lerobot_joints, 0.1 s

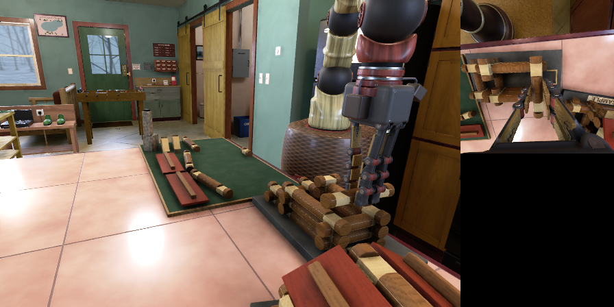R joints -32 28 23 72 0 57 55, 609 363 132, 0 0 -100, 38 92 -1, 24. Torso joints 293. Camera 1075 524 331, -66 -69 -30, -73 68 1
{"j1.pos": -32.1, "j2.pos": 28.2, "j3.pos": 23.1, "j4.pos": 71.6, "j5.pos": -0.1, "j6.pos": 57.0, "j7.pos": 54.6, "grip.pos": 18, "t1.pos": 292.9}

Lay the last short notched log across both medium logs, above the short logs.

{"j1.pos": -32.2, "j2.pos": 28.5, "j3.pos": 23.4, "j4.pos": 71.6, "j5.pos": -0.4, "j6.pos": 56.0, "j7.pos": 54.8, "grip.pos": 0, "t1.pos": 293.0}
